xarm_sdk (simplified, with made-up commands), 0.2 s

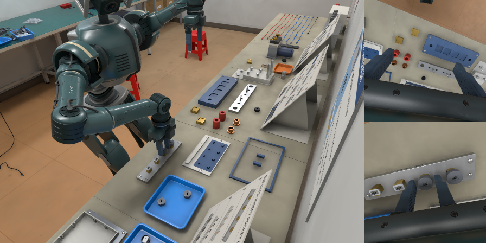R 363 -208 40, 0 -1 -100, 13 99 -1, 35. L 345 172 322, 0 0 -100, 0 100 0, 110. Base. Camera 740 -846 725, -33 73 -60, 92 40 -3
right.set_servo_cartesian([363.4, -208.2, 40.2, -179.7, -0.2, 172.3])
right.set_gripper_position(268)
left.set_servo_cartesian([344.5, 172.1, 321.6, -179.9, 0.0, -179.9])
left.set_gripper_position(850)
base.move(0.0, 0.0, 0.0)

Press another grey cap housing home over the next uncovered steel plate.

right.set_servo_cartesian([363.3, -208.2, 39.9, -179.7, -0.2, 172.2])
right.set_gripper_position(306)
left.set_servo_cartesian([344.3, 171.9, 321.8, -179.9, 0.0, -179.9])
base.move(-0.1, 0.0, 0.0)
